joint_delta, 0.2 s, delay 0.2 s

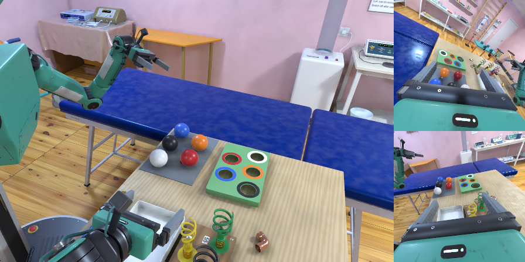R joints 12 46 36 105 -73 91 -41, 509 -480 278, 56 77 -29, 81 -59 0, 110. L joints 32 34 -1 123 -107 71 11, 593 219 318, 64 -72 -26, -64 -69 34, 110. Torso joints 583. Camera 493 -893 731, 20 82 -54, 98 -21 4

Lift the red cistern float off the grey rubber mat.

R500502499499501498500500 L500501499501500499501500 T545
